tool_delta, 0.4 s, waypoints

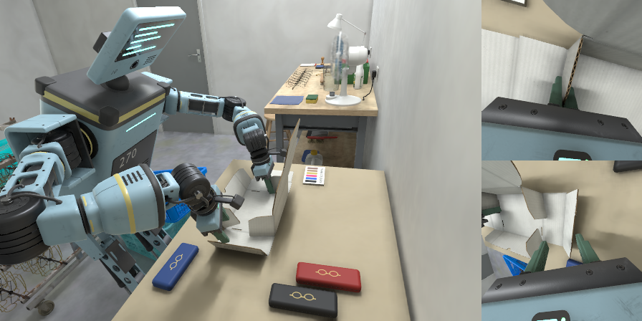R -85 510 625, 25 90 36, 0 37 -93, 54. L 67 616 960, 25 97 -7, -29 0 -96, 3. Base. Camera 1452, -4 45 89, 100 8 0

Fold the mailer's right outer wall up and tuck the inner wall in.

R510510501497501532500 L492499521500498500498 B500500500
